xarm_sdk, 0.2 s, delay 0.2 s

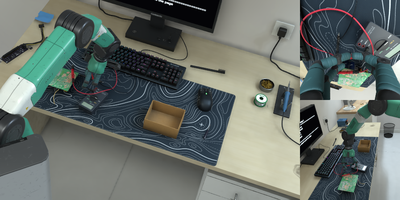R 445 -450 62, 22 18 -96, -85 52 -10, 0, tips 19 -5 131, 18 12 132, -18 48 146, -18 -21 146. Camera -863 123 1581, 55 -37 -75, -45 -89 11
arm.set_servo_cartesian([445.4, -450.0, 62.1, -174.3, 15.4, -119.9])
arm.set_gripper_position(3)
arm.move_thumb(18.9, -4.7, 131.0)
arm.move_index(18.4, 11.7, 131.9)
arm.move_middle(-18.4, 48.4, 146.3)
arm.move_ring(-18.4, -21.4, 146.4)

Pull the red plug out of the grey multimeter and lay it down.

arm.set_servo_cartesian([476.0, -458.9, 32.8, -180.1, 24.9, -136.2])
arm.set_gripper_position(0)
arm.move_thumb(18.5, 10.4, 117.7)
arm.move_index(18.4, -14.4, 111.3)
arm.move_middle(-18.4, 49.6, 146.1)
arm.move_ring(-18.4, -21.4, 146.5)
